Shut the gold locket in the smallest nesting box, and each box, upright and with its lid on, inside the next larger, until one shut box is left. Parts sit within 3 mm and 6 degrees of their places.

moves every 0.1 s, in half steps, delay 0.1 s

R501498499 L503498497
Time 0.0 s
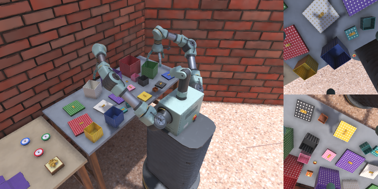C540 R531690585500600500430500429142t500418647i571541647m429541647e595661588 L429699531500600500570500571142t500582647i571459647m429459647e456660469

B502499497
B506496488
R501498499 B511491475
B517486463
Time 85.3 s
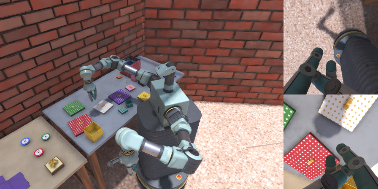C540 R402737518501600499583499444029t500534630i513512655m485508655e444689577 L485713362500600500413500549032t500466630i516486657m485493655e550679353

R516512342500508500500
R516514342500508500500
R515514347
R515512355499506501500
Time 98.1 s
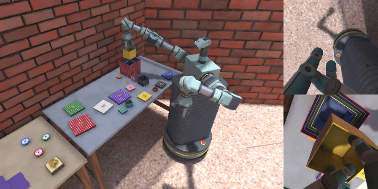C540 R465703672501600499577499436061t500534630i535521657m464521656e527673658 L565713456500600500413500549032t500466630i516486657m485493655e630679446

hold
hold
R503510517e502510510
R503524532e502516521
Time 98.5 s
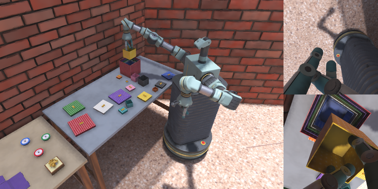C540 R464703672501600499577499436061t500534630i535521657m464521656e526673657 L565713456500600500413500549032t500466630i516486657m485493655e630679446

R501550540e512518560
R500568533
R501580523
R503580511
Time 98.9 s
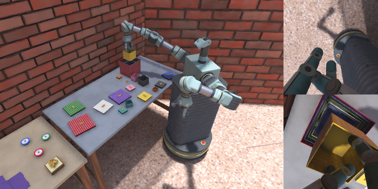C540 R464712677502600499577498436061t500534630i535521657m464521656e528675666 L565713456500600500413500549032t500466630i516486657m485493655e630679446

R504574504
R503558500
R504538498
R504518498
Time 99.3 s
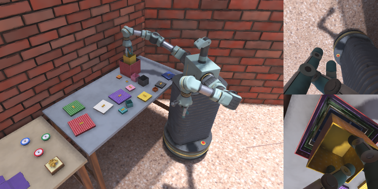C540 R464724678501600499577499436061t500534630i535521657m464521656e532681678 L565713456500600500413500549032t500466630i516486657m485493655e630679446

R504504498499500501500
hold
hold
hold
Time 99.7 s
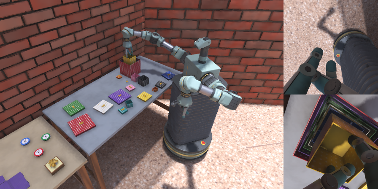C540 R464726678501600499577499436061t500534630i535521657m464521656e532683680 L565713456500600500413500549032t500466630i516486657m485493655e630679446

hold
hold
R504498498
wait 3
R504508501
R504520501
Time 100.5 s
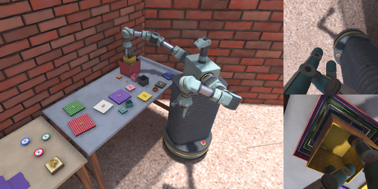C540 R464726678501600499577499436061t500534630i535521657m464521656e532683680 L565713456500600500413500549032t500466630i516486657m485493655e630679446

R504536501501498499500
R504550501
R503566500
R503576500
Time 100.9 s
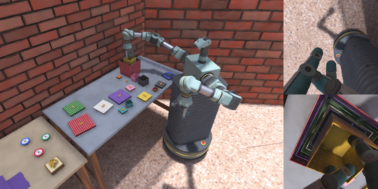C540 R464731678501600499577499437061t500534630i535521657m464521656e533686682 L565713456500600500413500549032t500466630i516486657m485493655e630679446

R503582500
R504580501
R504568498
R504552498
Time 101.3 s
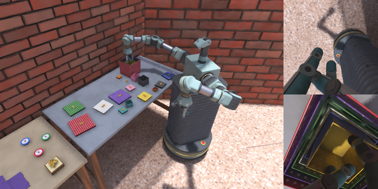C540 R464745678501600500577499437061t500534630i535521657m464521656e533693687 L565713456500600500413500549032t500466630i516486657m485493655e630679446

R503534500
R503522500
hold
hold
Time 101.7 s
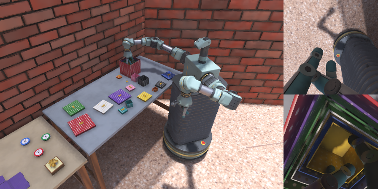C540 R464753678501600500577499437061t500534630i535521657m464521656e533698689 L565713456500600500413500549032t500466630i516486657m485493655e630679446

hold
Ri491498501m505496501
R503494500i473490498m522486499
R503476500i470489496m524485499
